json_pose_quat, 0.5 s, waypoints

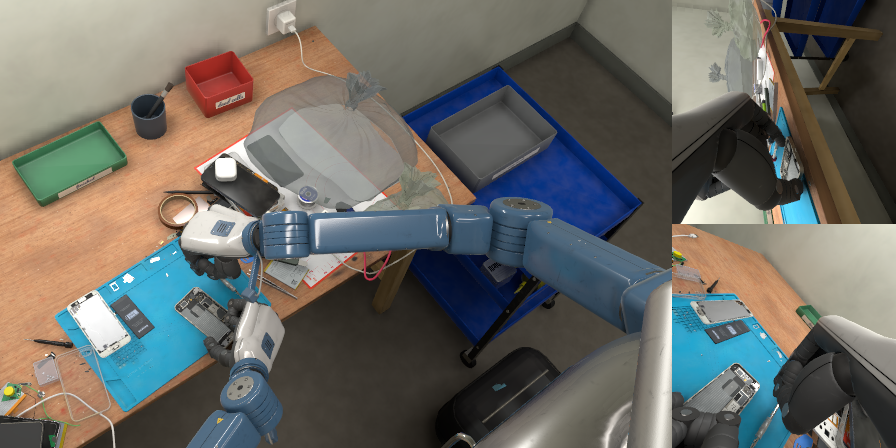R 759 108 60, 12 8 -99, 86 50 14, 0, tips 33 65 117, 24 71 178, 9 62 108, -15 57 97, -32 54 87. L 639 126 19, 73 19 -66, -26 96 -1, 39, tips 19 -24 176, 21 -106 178, 9 -62 94, -14 -59 85, -30 -58 76. Camera 178 408 1323, 35 -40 -85, -59 -79 13
{"right": {"position": [0.759, 0.108, 0.060], "rotation": [0.031, 0.498, 0.864, 0.064], "gripper": 0.000, "thumb": [0.033, 0.065, 0.117], "index": [0.024, 0.071, 0.178], "middle": [0.009, 0.062, 0.108], "ring": [-0.015, 0.057, 0.097], "little": [-0.032, 0.054, 0.087]}, "left": {"position": [0.639, 0.126, 0.019], "rotation": [0.409, -0.123, 0.903, 0.052], "gripper": 0.039, "thumb": [0.019, -0.024, 0.176], "index": [0.021, -0.106, 0.178], "middle": [0.009, -0.062, 0.094], "ring": [-0.014, -0.059, 0.085], "little": [-0.030, -0.058, 0.076]}}

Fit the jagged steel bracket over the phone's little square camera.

{"right": {"position": [0.757, 0.112, 0.060], "rotation": [0.039, 0.429, 0.894, 0.124], "thumb": [0.030, 0.063, 0.114], "index": [0.024, 0.069, 0.177], "middle": [0.009, 0.062, 0.105], "ring": [-0.015, 0.057, 0.094], "little": [-0.032, 0.055, 0.085]}, "left": {"position": [0.639, 0.126, 0.017], "rotation": [0.407, -0.123, 0.904, 0.052], "gripper": 0.024, "thumb": [0.021, -0.030, 0.176], "index": [0.022, -0.099, 0.177], "ring": [-0.015, -0.059, 0.084]}}
